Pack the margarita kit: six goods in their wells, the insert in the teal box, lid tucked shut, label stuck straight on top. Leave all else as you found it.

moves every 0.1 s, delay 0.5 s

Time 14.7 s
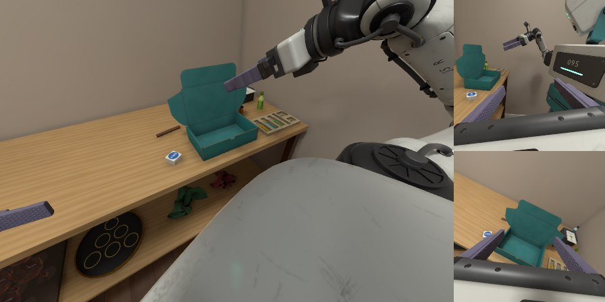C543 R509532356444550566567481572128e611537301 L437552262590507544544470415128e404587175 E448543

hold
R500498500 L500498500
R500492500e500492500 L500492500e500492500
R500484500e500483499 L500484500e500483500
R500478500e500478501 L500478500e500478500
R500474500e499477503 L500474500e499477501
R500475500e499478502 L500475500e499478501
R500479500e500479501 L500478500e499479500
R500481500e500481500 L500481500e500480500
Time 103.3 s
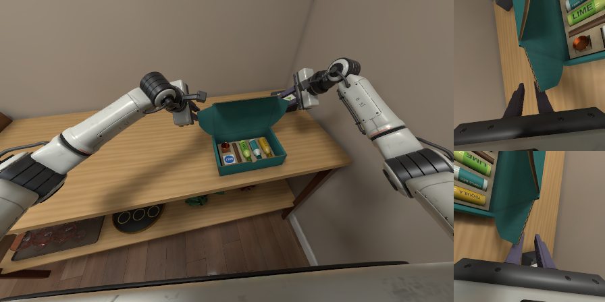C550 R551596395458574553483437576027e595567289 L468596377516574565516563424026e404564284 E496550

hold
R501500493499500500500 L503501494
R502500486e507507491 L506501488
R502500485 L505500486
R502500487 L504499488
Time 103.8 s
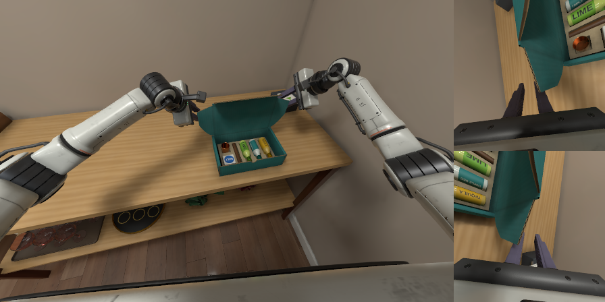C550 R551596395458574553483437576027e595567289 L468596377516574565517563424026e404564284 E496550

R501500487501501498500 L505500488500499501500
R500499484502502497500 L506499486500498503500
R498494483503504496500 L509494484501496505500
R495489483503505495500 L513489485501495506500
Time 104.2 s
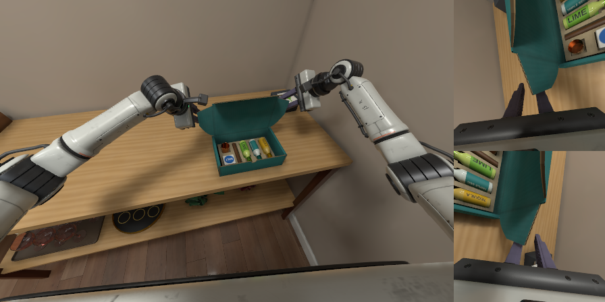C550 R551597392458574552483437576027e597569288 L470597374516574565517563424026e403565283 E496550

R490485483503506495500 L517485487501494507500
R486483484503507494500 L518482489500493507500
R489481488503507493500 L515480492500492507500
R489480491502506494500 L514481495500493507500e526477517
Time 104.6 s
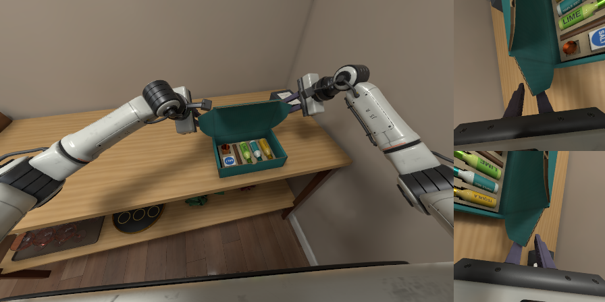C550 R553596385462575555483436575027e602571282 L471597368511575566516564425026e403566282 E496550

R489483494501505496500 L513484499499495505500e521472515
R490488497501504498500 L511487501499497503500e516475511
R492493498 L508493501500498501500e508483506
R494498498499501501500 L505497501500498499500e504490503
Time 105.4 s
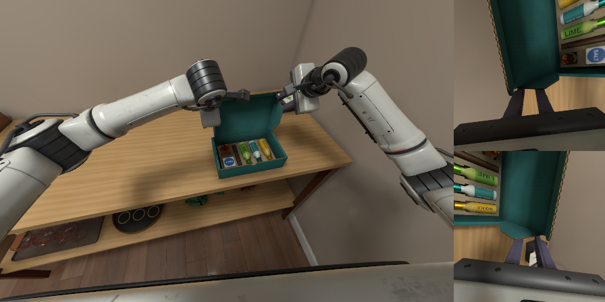C550 R546584376483574565484433573027e602569283 L481584362488574566516567427026e420552294 E496550

R498500499501500500500 L501500499e496494500
R499503495 L502503494e495492500
R501507491 L503506490501500499500e495498499
R500506493 L503505492
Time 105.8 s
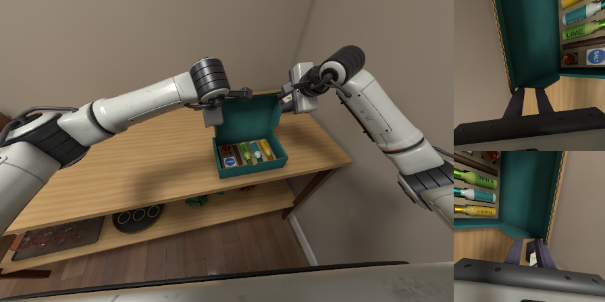C550 R545584376483575564486434573027e601569284 L482584362487574566517567428026e421549294 E496550

hold
L502502500
hold
hold
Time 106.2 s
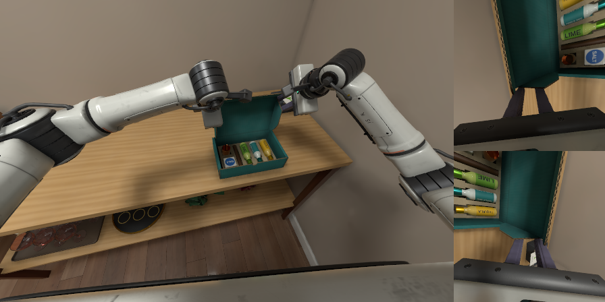C550 R546585375484574565485433573027e602570283 L482585361488574566517567428026e419547294 E496550

R496502498499500501500 L503502500499501500500
R495502496 L505502498
R496502489 L507502491
R498503482 L509503483e501495501
R500505474 L510504476e499491501
R501509469 L511507470499501499500e499491501
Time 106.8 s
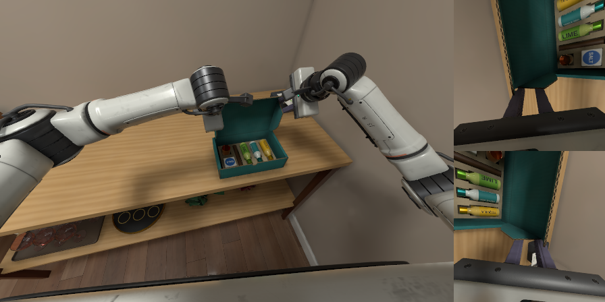C550 R546585373484574565485433573027e603571282 L482585359488574566518567428026e419548294 E496550

R502514467 L512512468e503488502
R502519466 L512517467e503489502
R502523468497497499500 L511522469497504500500e504498501
R502525471496493495500 L509524472494507503500e502506500
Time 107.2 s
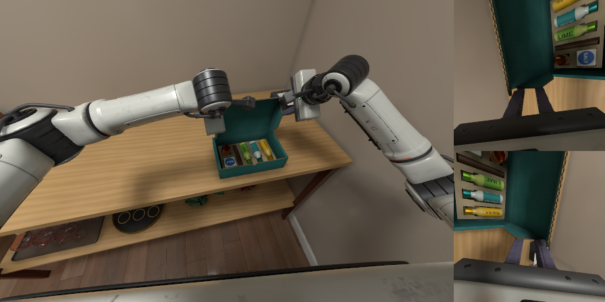C550 R547586369485574565486433573027e605571280 L483586355487574566517567428026e419546294 E496550

R503526476496486489500e513496483 L507526475492514508500e502504500
R504526480497479484500 L505526479491521513500
R504524485498477483500 L503523484491524515500
R503521490499478484500 L501520489492523515500
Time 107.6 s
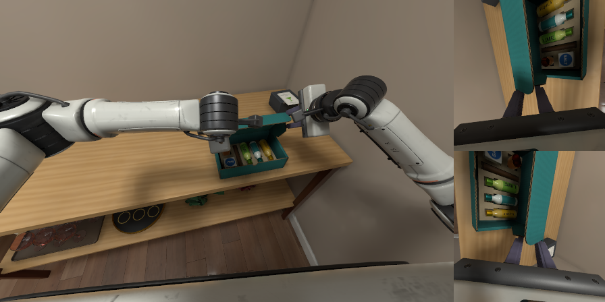C550 R549590356485574566487433573027e613573270 L486590342487574566518567428027e420541295 E496550

R503518493499481487500 L500517492494518512500
R502515495498486490500 L500514495495513508500
R501512496498491493500 L500510497496509505500
R501508499499495496500 L499506499498505503500
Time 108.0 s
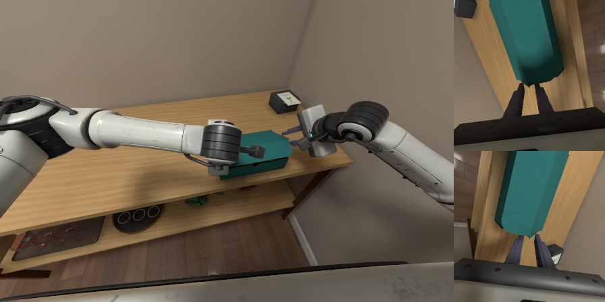C550 R552601346486578560463439570027e619571262 L488601332488579561495561421026e421542295 E496550

R504505500 L496503499499502501500
R507502501 L492501498
R512500503 L488500497
R515500503 L486500497
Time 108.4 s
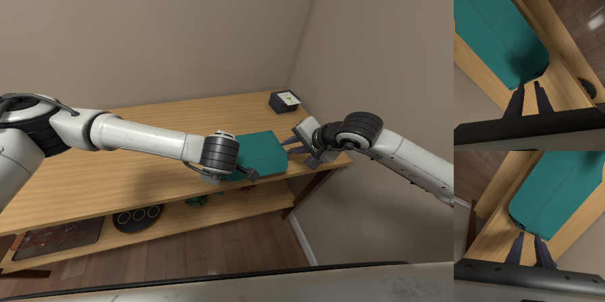C550 R554608343486582556435450557027e621568260 L488609328490582556463549421026e421541296 E496550

R513500503 L488500498
R510500502 L490500498
hold
hold
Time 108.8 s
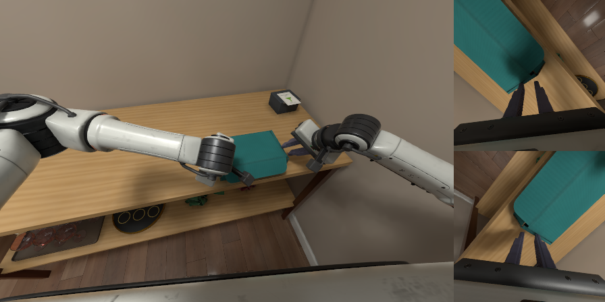C550 R555610343486583555430453554027e622567259 L486610327490583555458547422026e419541295 E496550

hold
hold
R498479505497500509500 L496493517498496489500
R495458507493501518504 L492486534497492478500
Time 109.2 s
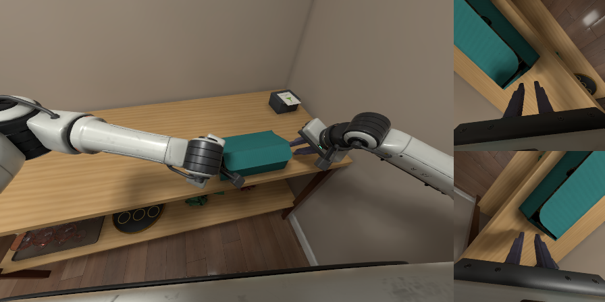C550 R561611344486583554430453554027e625564257 L481610326490583555458547422026e413541293 E496550

R487447501489499523500 L492483544495489474500
R478445493486496526509 L497482548493486473491
R467451484485497523500 L503484551492483474500
R457462477484500517505 L508491550491481475482
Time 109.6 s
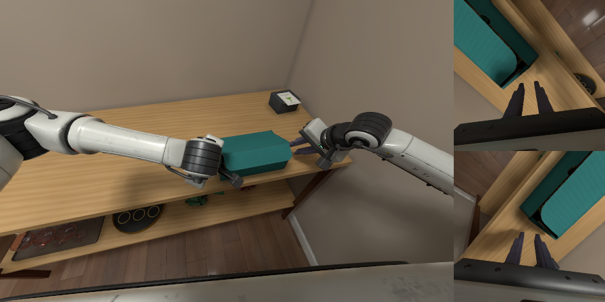C550 R561610344484583553431452555027e625564256 L480610327492583554460547422026e413541293 E496550

R450477473485506509500 L515504546491482474500
R448491472486511502504 L521517539491484473482
R449503472490514497500 L525529527491488471500
R450510473495516495500 L525537516491492471500
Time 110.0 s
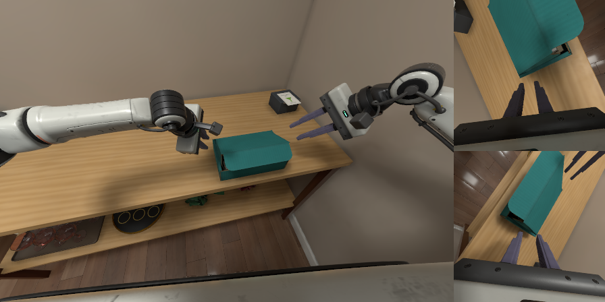C550 R554586343454580538449441563036e626559259 L478602347515587547496548413026e399542287 E496550

R452516473501516493500 L519538505491493475500
R456520475507515493500e458514531 L514534497491493482500
R465521482510512496500 L508521495495495490500
R475521490510508498500
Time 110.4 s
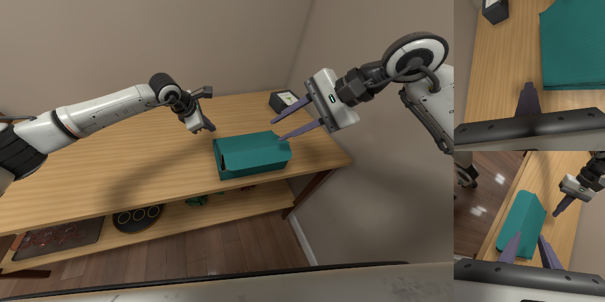C550 R532578331450582527464452580045e618560271 L486606366539583541535528411000e403550288 E496550

R487513496506504499500 L501500499500500500500
R496504499
hold
hold
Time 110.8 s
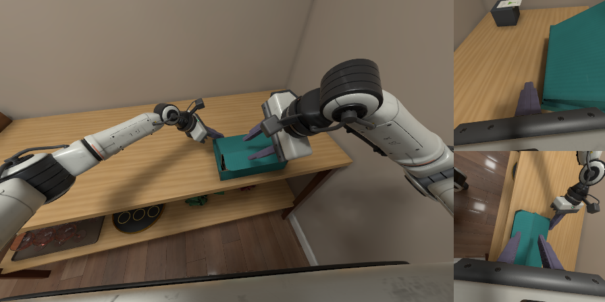C550 R512585320466585541478451584045e602564286 L493621368560572535550501413000e407565285 E496550

R496509505
R493516510499500501500
R495514510
R497509509
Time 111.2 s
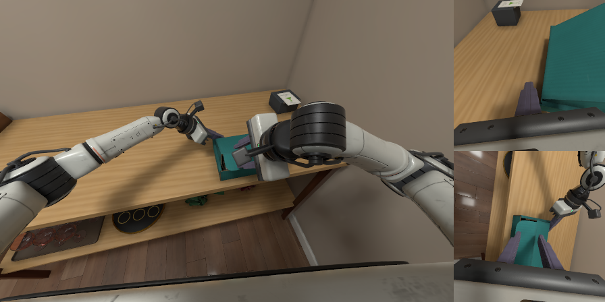C550 R507590318470582549482445581045e594568289 L493621368561571536551500414000e407567284 E496550

R498507510
R498506512
R497506513
R497505513
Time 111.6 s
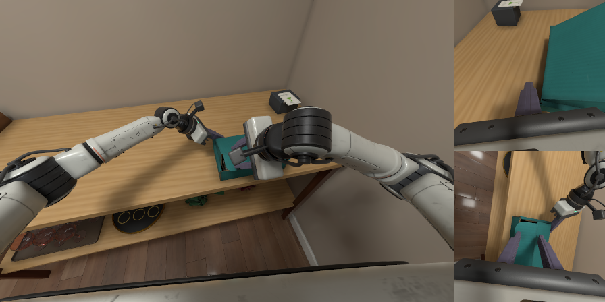C550 R505595321469582548482446582045e594570289 L493621368561571536551500414000e407567284 E496550

R497505513
R498505512
R498505510
R499505508
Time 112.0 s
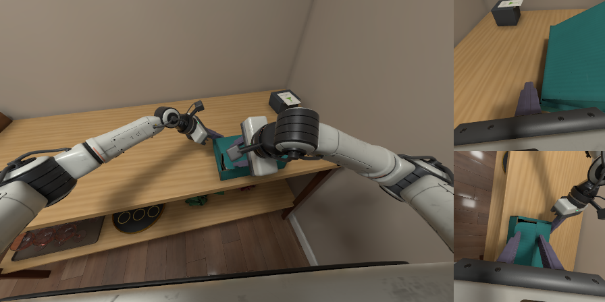C550 R504598325469582548482446582045e594571288 L493621368561571536551500414000e407567284 E496550

R499506504
R500508500
R501509498
R501509497
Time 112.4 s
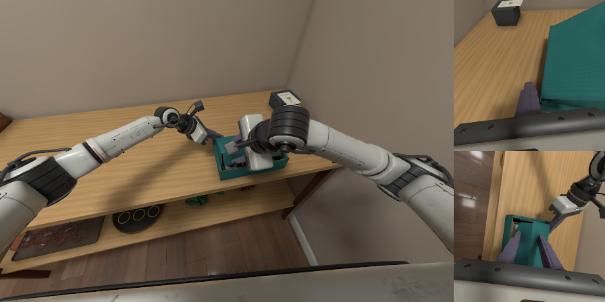C550 R503600330469583547482446582045e593571289 L493621368561571536551500414000e407567284 E496550

R501507498
R501504497501500500504
R502499492
R503496487
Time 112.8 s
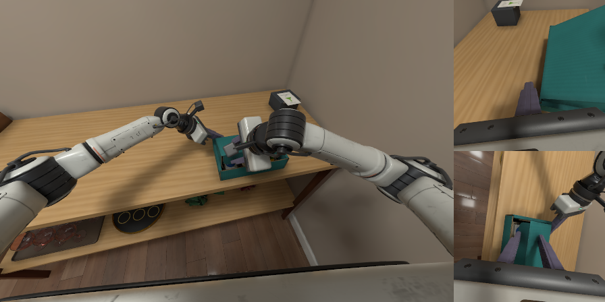C550 R503602330469582547482446582045e593572288 L493621368561571536550500414000e407567284 E496550

R502501490
R501509497
R501515500
R500519500
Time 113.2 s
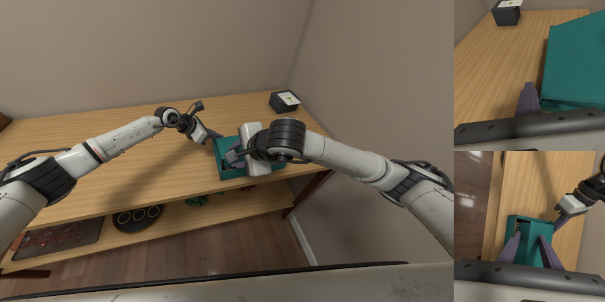C550 R503604328469582549482445581047e594574286 L493621368561571536550500414000e407567284 E496550

R500519500
R500517500
R500513500
R500509501
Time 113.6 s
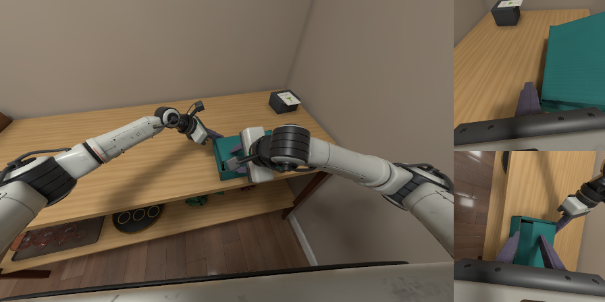C550 R504606325469582549482444581050e595574285 L493621368561571536551500414000e407567284 E496550

R500506501
hold
R500502500
hold
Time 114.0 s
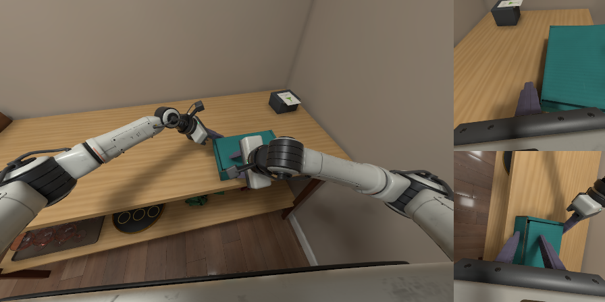C550 R504613325469582549482445581050e596577282 L493621368561571536551500414000e407567284 E496550

hold
R503488495499499500500 L497489506500497499500
R508474492 L492477510501494497500
R520468503499499501500 L482468503506489494500
R532471518498499501495 L473466492511485491500
R539479531498498501500 L473469480509485489500
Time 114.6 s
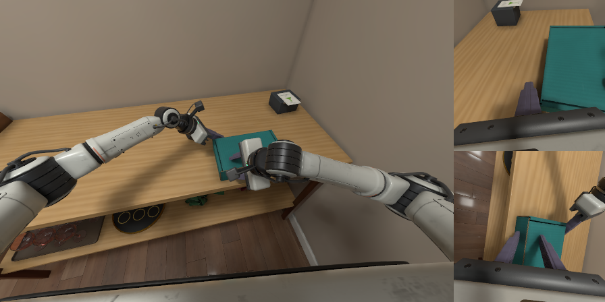C550 R504614325469582549482445581050e597578282 L493621368561571536551500414000e407567284 E496550

R543489541498498501492 L478474473503485489500
R544496546500499501500 L482480466494483490500
R543499548502499501500 L483484460486482492500
R542501548504499501496 L483483456480480495500
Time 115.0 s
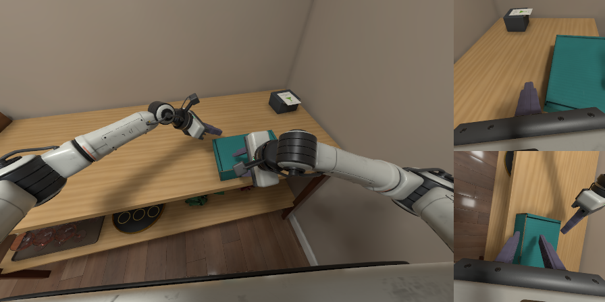C550 R508605324468582548481445582050e601573282 L489612370560566545559501419000e401565282 E496550

R542503549505499501491 L482482455478478499500
R542504550508499500500 L483482461481479500500e496485505
R541505550510499500496 L485484469485482498500
R540506550512500500500 L491491481491489499500
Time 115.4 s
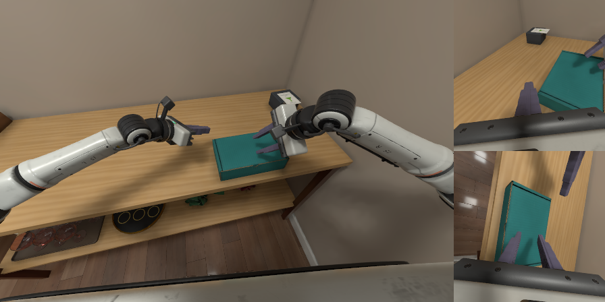C550 R527599341465583544480447583042e613564276 L478601358556555562577494436000e384567267 E496550

R540507551513500500495
R540509551514501500500
R541509551515503500500
R542509549516505500500
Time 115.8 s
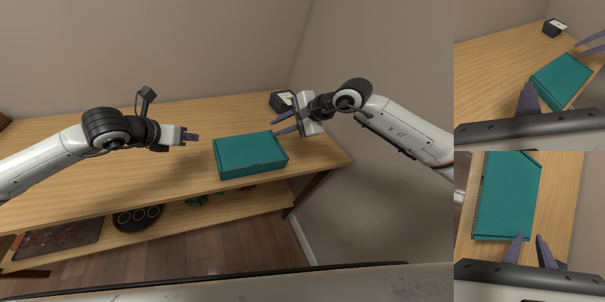C550 R545600363463579550479441578033e617561272 L471592339539570560592476468000e380563264 E496550

R541511547515506500500
R534510544515507500500
R525508537515508499500
R513506521509506499500
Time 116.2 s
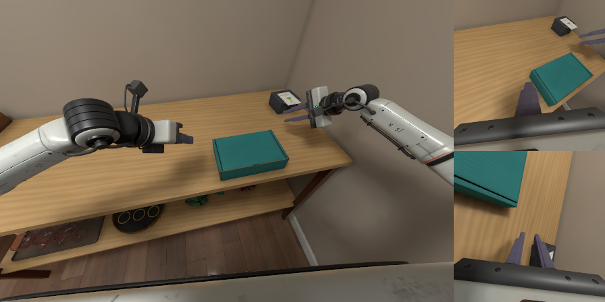C550 R564603386462568563480427566024e616564273 L468590335534574558594473479000e380561265 E496550

hold
R498500501
hold
R498501501
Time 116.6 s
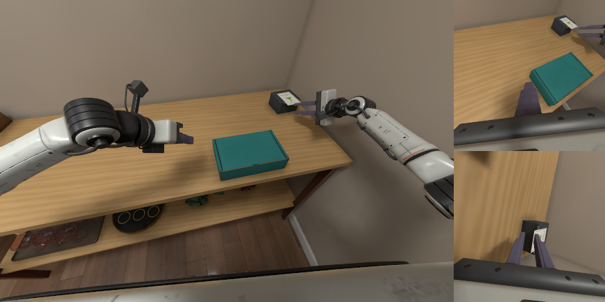C550 R582607407468551580485414549024e608569278 L468590335534574558594473479000e380561265 E496550

R495501506501500500500
R493501511501501499500
R493501514
R495501514500500500500
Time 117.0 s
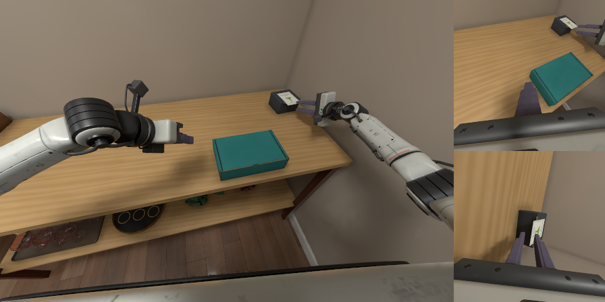C550 R586608412473544585487410543024e605571280 L468590335534574558594473479000e380561265 E496550

R496500514
R496500513500500500476
R497499508
R499498502
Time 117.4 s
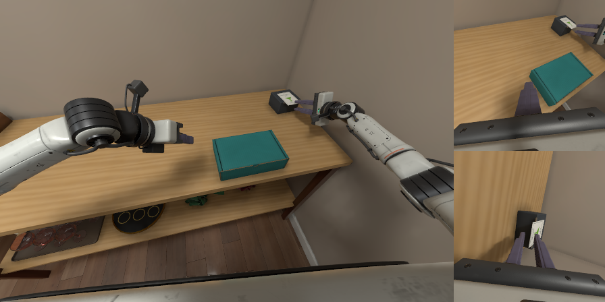C550 R584609415473544586487410542024e602572282 L468590335534574558594473479000e380561265 E496550

hold
hold
R502504498
hold
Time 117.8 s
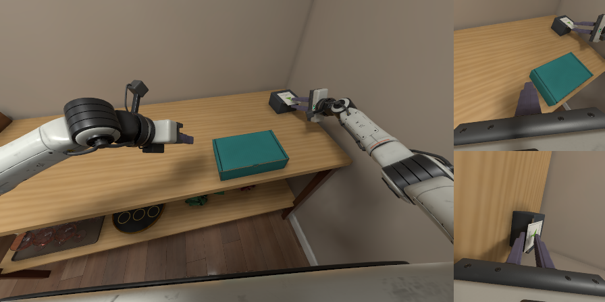C550 R582609421473544586487410542024e595570288 L468590335534574558594473479000e380561265 E496550

hold
hold
R502490499 L503484484494494493500
R502475499 L506467468487487486500
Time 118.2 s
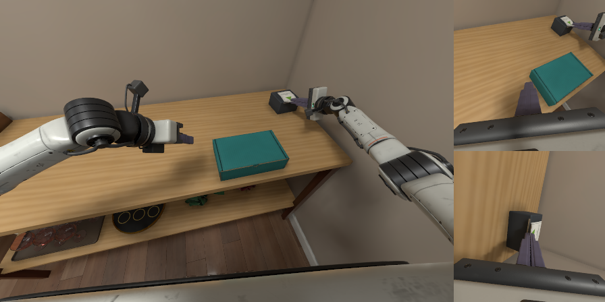C550 R581607422473543586487410541000e594569289 L469590335534574558594473479000e380561265 E496550

R499465499499500500500 L507458459483485483500
R496467495497499501500 L507456455481485481500
R483471484493498506500 L507456453479487479500
R469476469488498511500 L508457453478489478500
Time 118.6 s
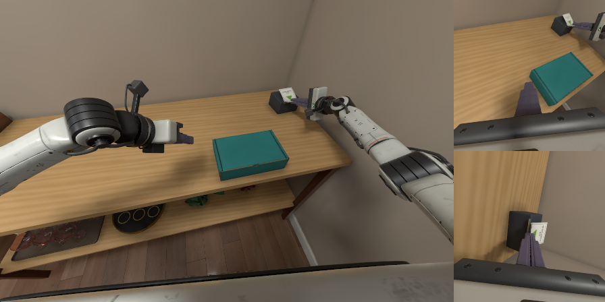C550 R581607422473543586487410541000e594569289 L468590335534574558594473479000e380561265 E496550

R461482459486500513500e521498484 L505462456481491481500e490485489
R457487454486503515500 L501469463485493486500
R456490451486506516500 L500483478491496492500
R458490451485508516500 L501495493496499497500
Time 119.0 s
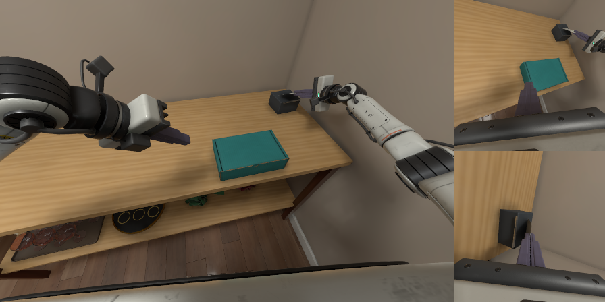C550 R581594421473545585487411543000e600564288 L471573318542577548585449507000e379556266 E496550

R459492451484510517500
R459492450483513518500
R459492449482515518500
R459491449481516519500
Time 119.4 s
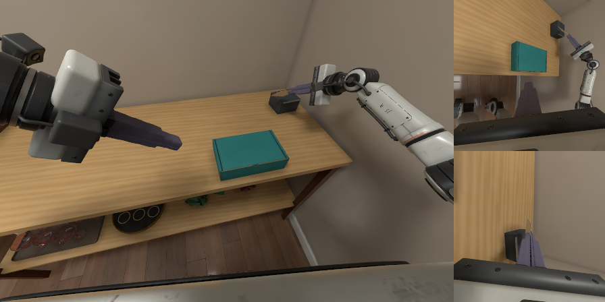C550 R565586404464554576504420559000e609562281 L473556299557574535566433535000e374549262 E496550

R459491449480517520500
R459491448479519520500
R459491448479520520500
R459490450480520520500
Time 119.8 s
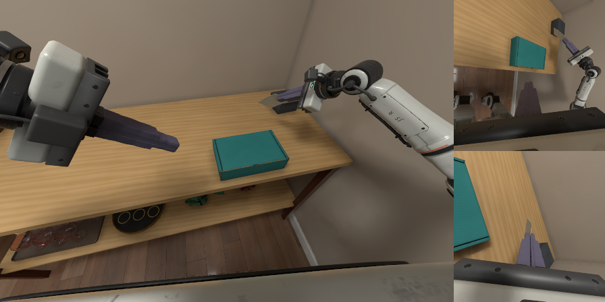C550 R547582382462562569533440573000e614562276 L473555298559574533563433538000e374549262 E496550

R462491454482518517500
R468492462484515514500
R481496478490509508500
hold
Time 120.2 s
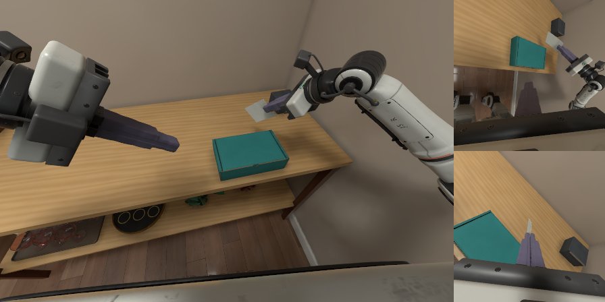C550 R529578359460569560566476571000e611563279 L473555298559574533564433538000e374549262 E496550

R499500499
hold
hold
hold
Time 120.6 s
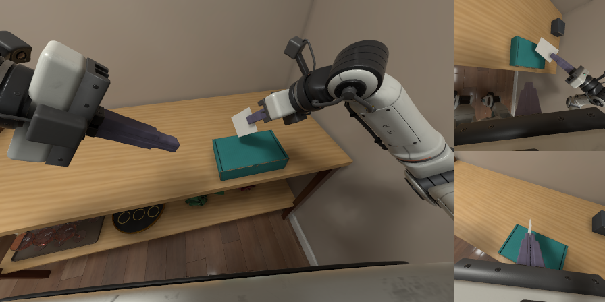C550 R514574339458574552585512551000e602566285 L473555298559574533564433538000e374549262 E496550

hold
L499499500
hold
hold
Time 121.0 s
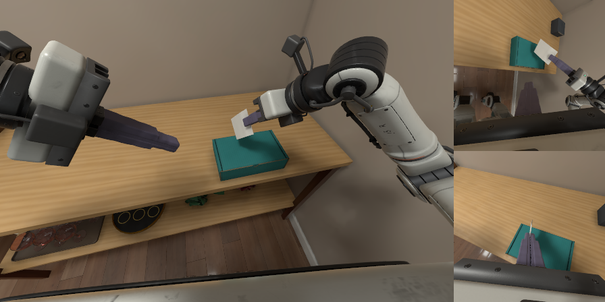C550 R512573337457574551586516549000e600566287 L473555298559574533564433538000e374549262 E496550

hold
B499500497
B495500488
L501500500 B489500476
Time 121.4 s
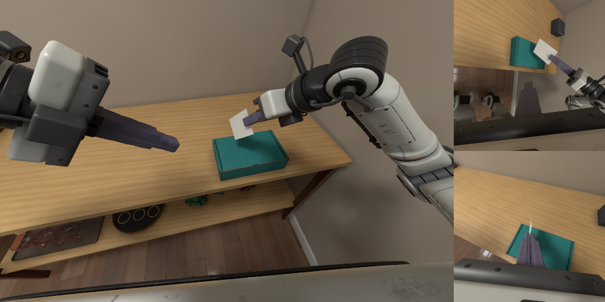C550 R512573337457574551586516549000e600566287 L473555298559574533564433538000e374549262 E496550

R501499499 B483501463
B478501452
R501499499 B473501442
L501500500 B470502435
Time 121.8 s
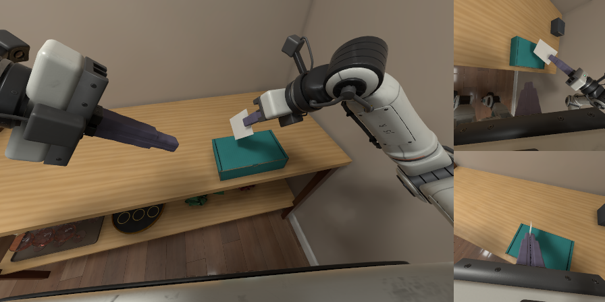C550 R512573337457575551586516549000e600566287 L473555298559574533563433538000e374549261 E496550

R501500499 B468502430
R500500500 B467502427
B467502426
B468502428
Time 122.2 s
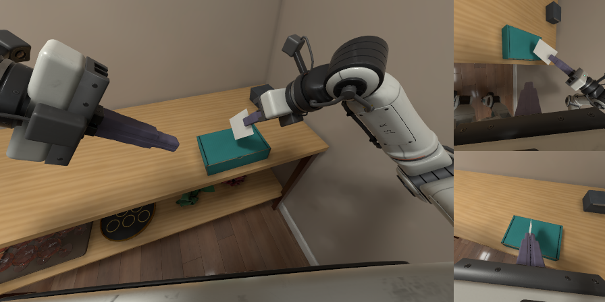C550 R512573337457575551586516549000e598566290 L473555298559574533563433538000e373549260 E496550

B469502433
B472502439
B476502447
B481501457
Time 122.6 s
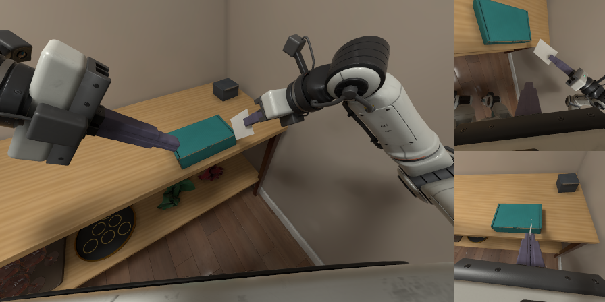C550 R513573337457574551586516549000e598566291 L473555298559574533564433538000e373549260 E496550

R499501501 B486500469
L499500500 B492500481
hold
R498500501
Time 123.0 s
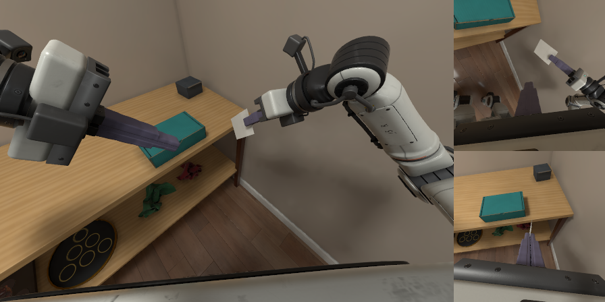C550 R513573337457574551586516549000e599566290 L473555298559574533564433538000e373549261 E496550

hold
R500500500 L500500500
hold
hold
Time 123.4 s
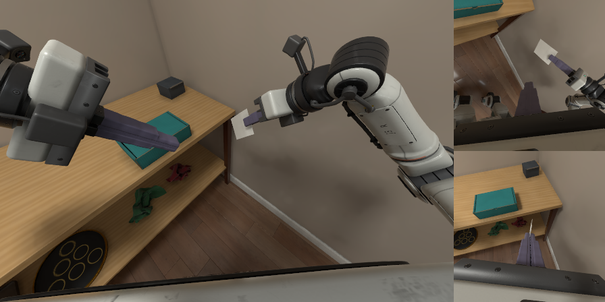C550 R512573337457574551586516549000e600566287 L473555298559574533564433538000e374549262 E496550

R497500502501498499500 L497502502
R482501511506489496500 L484508510503504502500
R466502521511480493500 L470516519507507504510
R454504525513473491500 L461522525508509504508
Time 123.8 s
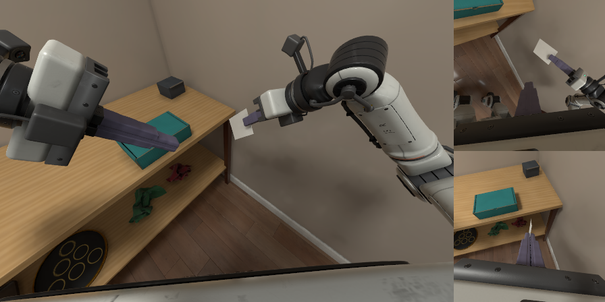C550 R512573337457574551586516549000e600566287 L473555298559574533564433538000e374549262 E496550

R449505523513470490500 L458524528508510504517
R447506521514469491500 L458525529509511505500
R446507519515469492500 L459526529510512506518
R446509518517470494500 L459527529512513508500
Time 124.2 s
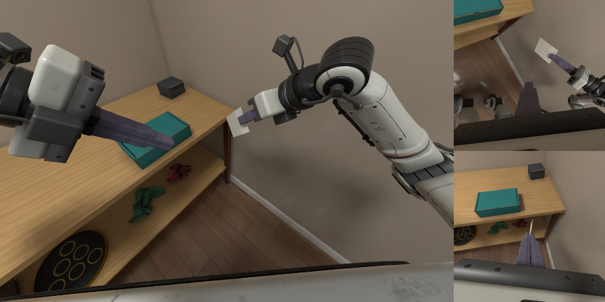C550 R506574341454573551580509559000e598566288 L468557301559574533566433533000e372550259 E496550

R445510518520471495500 L458528529513515511512
R445511519523473495500 L458529528514517514500
R445513518525476495500 L458530528515518517506
R446513516528479494500 L458531529516518519500
